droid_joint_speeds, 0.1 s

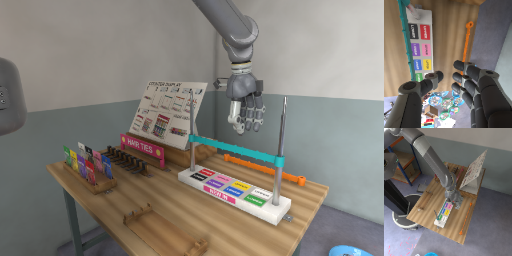R joints 11 54 -27 82 21 47 -34, 668 -327 200, 16 -9 -98, 87 -46 19, 20, tips 0 -23 176, 30 21 178, 0 21 178, -30 21 178. Torso joints 869. Base. Camera -41 -343 375, 93 26 -25, 26 -96 -1

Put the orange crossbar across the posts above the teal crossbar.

[0.17, 0.59, 0.02, -0.91, -0.08, 0.27, 0.14, 0.86, 0.000, 0.000, 0.000, 0.000, 0.000, 0.000, 0.000, 0.000, 0.000, 0.000, 0.000, 0.000, 0.000, 0.000, 0.000, 0.00]
